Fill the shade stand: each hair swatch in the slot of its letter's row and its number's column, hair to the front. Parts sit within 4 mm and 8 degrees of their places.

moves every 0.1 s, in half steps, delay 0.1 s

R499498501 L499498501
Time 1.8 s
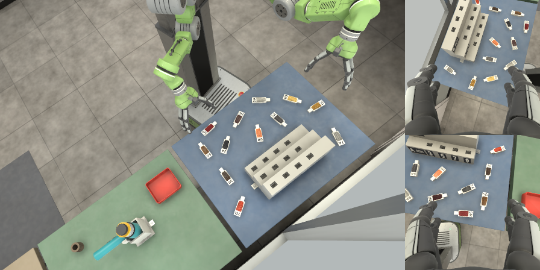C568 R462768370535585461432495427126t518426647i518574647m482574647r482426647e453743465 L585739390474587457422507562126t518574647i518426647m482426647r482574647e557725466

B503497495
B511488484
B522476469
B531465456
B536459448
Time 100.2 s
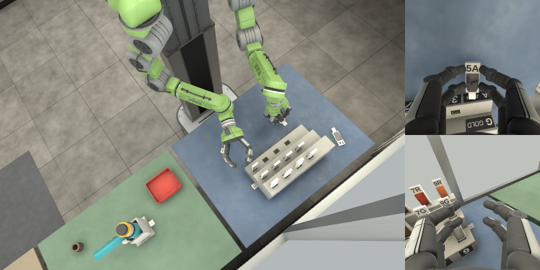C568 R500779321521522405404522484040t519472646i518528646m482528646r482472646e419760416 L547801380521598501586481548022t519519646i518481646m482481646r482519646e517755453

R471450451531520496500 L494498484511530476500
R468452445531520493500 L494498484512530475500
R467450441530520491500 L494496484512530475500
R467450438527520488500 L492494483511530476500
R467454438529520487500 L494492484511530476500
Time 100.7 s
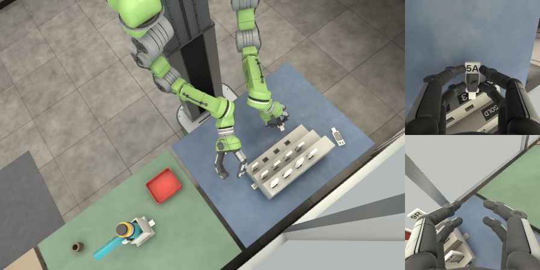C568 R492767306508547412405531508040t519472646i518528646m482528646r482472646e432758411 L546800375543590502588458520022t519519646i518481646m482481646r482519646e515754450

R467462444529518487500 L492492486511530476500
R468470453527514485500 L494490484511530476500
R472476464523508487500e527488453 L494490484512530475500
R477480475520504489500e520492460 L494490484511530474500e492492497
R486490488 L492490486511528474500
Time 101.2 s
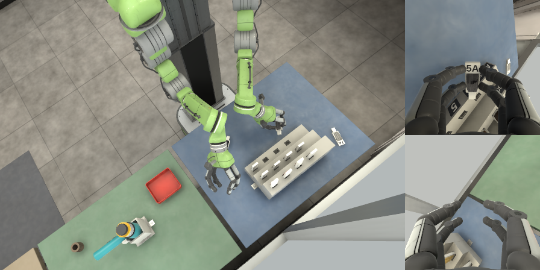C568 R484760294506566425411538526040t519472646i518528646m482528646r482472646e441754398 L545798370562578497578438491022t519519646i518481646m482481646r482519646e513753449

L492490486512528475500
R500500503500500500500 L495492486512528475500
L496490484512528475500
L495490486514528474500
L495490486514528474500
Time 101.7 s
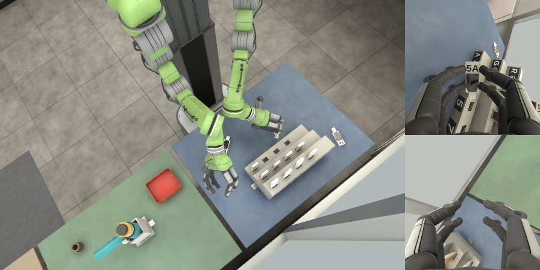C568 R483760293507567426411538526040t519472646i518528646m482528646r482472646e442754397 L544795365577563488556425465022t519519646i518481646m482481646r482519646e511753449

L495492486514526474500
L495494486515526475500
L496494487515526475500
L496494487514528474500
L496494487515528472500
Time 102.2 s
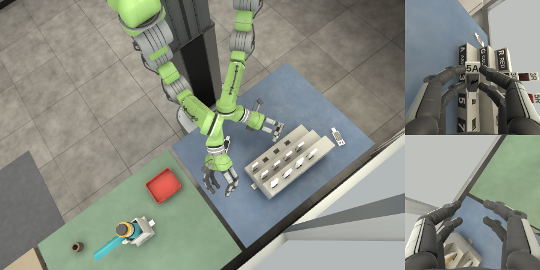C568 R483760293507567426411538526040t519472646i518528646m482528646r482472646e442754397 L543793361585546475526421444022t519519646i518481646m482481646r482519646e510754450

L496494487517526474500
L496494487517524474500
L498494486517524474500
L498494486517526474500
L496494487515526472500
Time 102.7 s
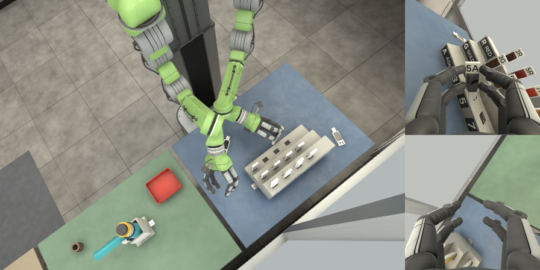C568 R483760293507567426411538526040t519472646i518528646m482528646r482472646e442754397 L542791356587530461493429430022t519519646i518481646m482481646r482519646e510755452

L496492487515526472500
L496492487515524472500
L496494487515524472500
L496494487517524471500
L498492486517524471500
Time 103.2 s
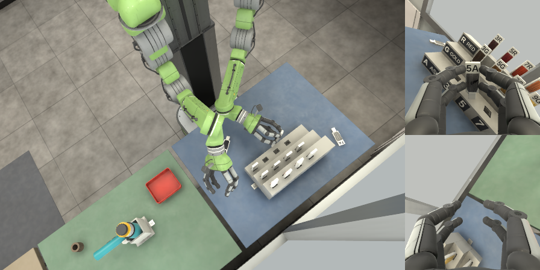C568 R483760293507567426411538526040t519472646i518528646m482528646r482472646e442754397 L541789351582515445460446426022t519519646i518481646m482481646r482519646e511757456

L498490486517524471500
L498490486515524472500
L498490486515524472500
L499492484517524471500
L501496483517522471500
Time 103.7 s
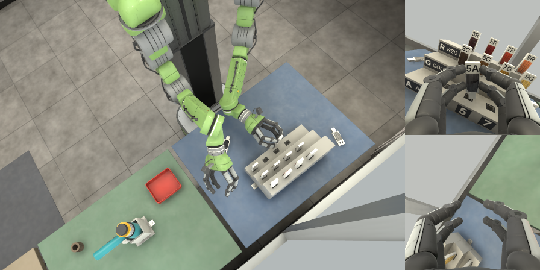C568 R484760293507567426411538526040t519472646i518528646m482528646r482472646e442754397 L540787346571504430434472431022t519519646i518481646m482481646r482519646e513757460

L501500483517520471500
L502506487517520471500
L502508493515518475500
L502510496511514482500
L501508499506508492500
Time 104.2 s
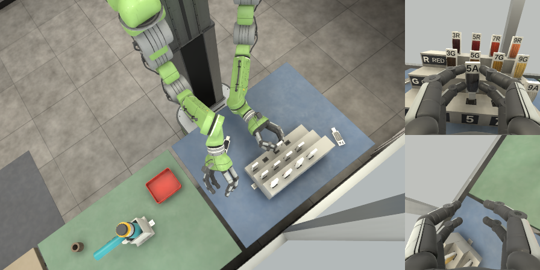C568 R484760293507567426411538526040t519472646i518528646m482528646r482472646e442754397 L540788342559500420420498441022t519519646i518481646m482481646r482519646e514758463

L500506500503502497500
L499502501
hold
hold
L499502501
L499506501501500499500
